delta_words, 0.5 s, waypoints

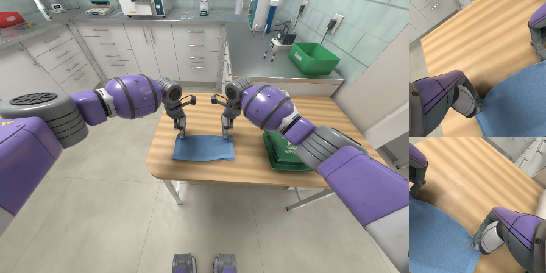R 90 479 384, -4 83 -55, -1 55 83, 0, tips 15 37 124, 16 56 124, 7 44 65, -10 42 58. L -100 480 383, 3 83 -56, 0 -56 -83, 0, tips 15 -38 124, 16 -56 124, 7 -45 63, -10 -43 55. Base. Head 0 52. Camera 1311, 0 78 62, 100 0 0

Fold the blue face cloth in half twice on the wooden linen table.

R up 3 near 4 tipaway 0 open 12t500490501i499510502m500499508r500498509 L up 3 near 5 open 11t500511501i499489501m499502512r500503511
